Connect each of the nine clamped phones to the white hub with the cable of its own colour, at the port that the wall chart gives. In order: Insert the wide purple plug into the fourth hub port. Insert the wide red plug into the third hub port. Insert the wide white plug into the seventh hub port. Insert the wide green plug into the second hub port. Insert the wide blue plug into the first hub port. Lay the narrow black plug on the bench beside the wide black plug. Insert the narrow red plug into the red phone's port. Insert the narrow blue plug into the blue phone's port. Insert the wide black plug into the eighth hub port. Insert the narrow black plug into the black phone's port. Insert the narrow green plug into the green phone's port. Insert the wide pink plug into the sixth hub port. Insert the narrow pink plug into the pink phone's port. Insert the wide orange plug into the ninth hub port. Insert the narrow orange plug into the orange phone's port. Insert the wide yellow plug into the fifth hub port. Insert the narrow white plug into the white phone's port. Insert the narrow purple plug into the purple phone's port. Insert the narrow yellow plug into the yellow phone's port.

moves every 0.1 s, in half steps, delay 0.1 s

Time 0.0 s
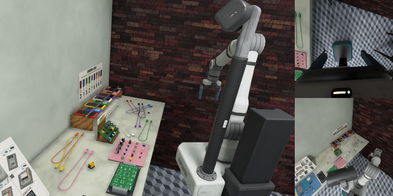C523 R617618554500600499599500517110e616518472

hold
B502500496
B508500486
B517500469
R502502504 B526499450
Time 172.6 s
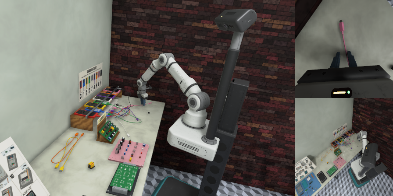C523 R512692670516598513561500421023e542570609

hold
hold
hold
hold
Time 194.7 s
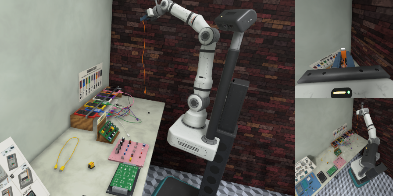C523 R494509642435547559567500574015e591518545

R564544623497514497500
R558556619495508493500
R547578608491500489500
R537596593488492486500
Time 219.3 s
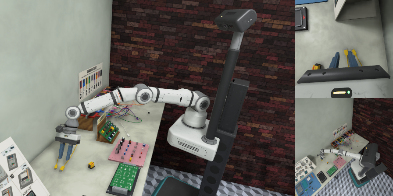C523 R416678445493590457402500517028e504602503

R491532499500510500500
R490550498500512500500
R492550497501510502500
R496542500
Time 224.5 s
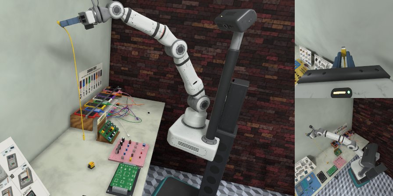C523 R415516466413536466464500593015e544535517

R563434599502514495500
R575454603504516490500
R586470607505518485500
R592488607505520481500
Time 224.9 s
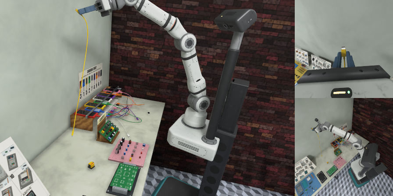C523 R430506486412541476474500596015e559526526

R597500609506522478500
R601508607504522474500
R603514607504524472500
R602522605503526471500
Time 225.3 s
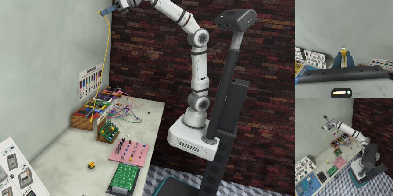C523 R450507508417555490488501599015e577519534

R604530604503528471500
R605536601501528467500
R606542599501530465500
R604552598497532462500
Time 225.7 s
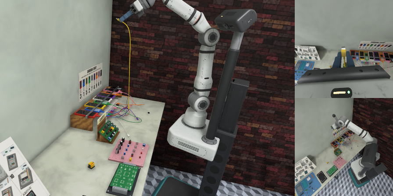C523 R471514528430571505507500600015e592518538

R598566594495534461500
R588584587492538460500
R577602576489540459500
R562620565488540460500
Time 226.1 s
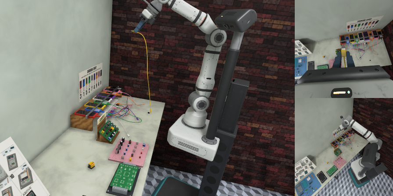C523 R489529545453587515532501595015e601518539

R549630555487540464500
R535634548488540470500
R527634545488538477500
R519632551489536485500
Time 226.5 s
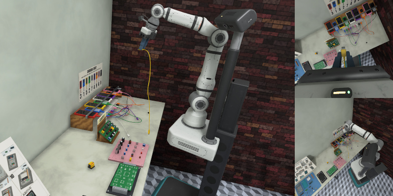C523 R498556555476596516557500582015e602518539

R515628561492532490500
R513620573497530497500
R510616580500528500500
R503612585503522501500
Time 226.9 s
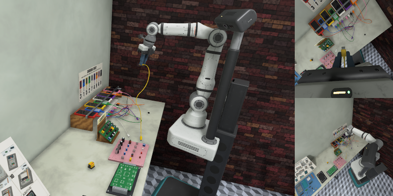C523 R501581569484597517573501568015e600518538

R496610588505516502500
R488608590509510505500
R481608590509504505500
R472608588507496506500
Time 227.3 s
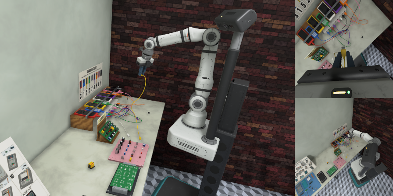C523 R499603586483596521578500562015e591518541

R462608585506488504500
R452610578503478503500
R447610570503470501500
R439612562504460505500
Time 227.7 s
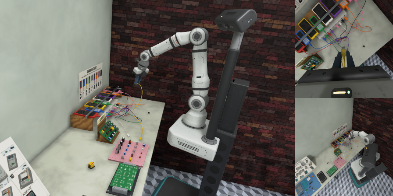C523 R491625602479596520570500571015e573521552

R436610555506452508500
R440600544509448511500
R447586535510450513500
R454574526508456514500
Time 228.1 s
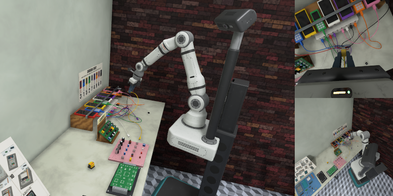C523 R480646611468593515543500590015e557529564

R460568519505462513500
R460572514505468511500
R458582513504474509500
R455602512502482506500
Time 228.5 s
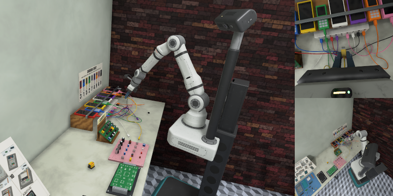C523 R472661614458590509522500598015e546538574

R449616513502490504500
R446610510
R445592508
R450562506
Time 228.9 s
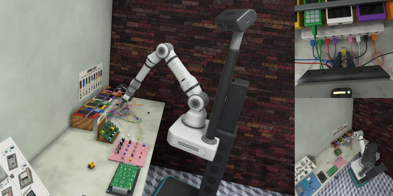C523 R462682617456590508518500598015e532554582

R460538504
R475514502
hold
R498498501
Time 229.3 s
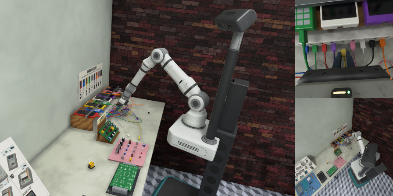C523 R456687618456589508517500598015e528559583

hold
hold
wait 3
R492500501500498500500
R486500502
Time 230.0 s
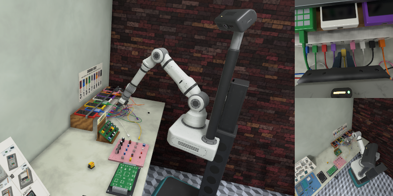C523 R456687618456589508517500599015e527559583

R484502502
R484500502
R486500502
R486498502
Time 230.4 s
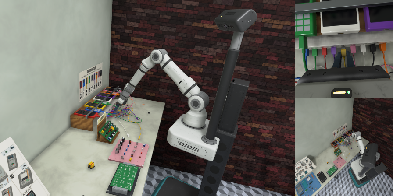C523 R453687618456590508517500599015e526561583

R482498503498498501500
R477498503
R476498504
R473500503
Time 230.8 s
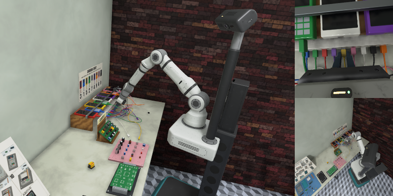C523 R451687619457590506516501599015e525562583

R479498502
R479500502502500504500
hold
hold
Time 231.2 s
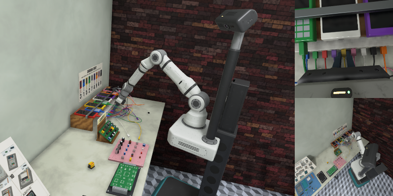C523 R451687618457590507516500599015e525563583

R492500501
R502500499
R504498498
hold
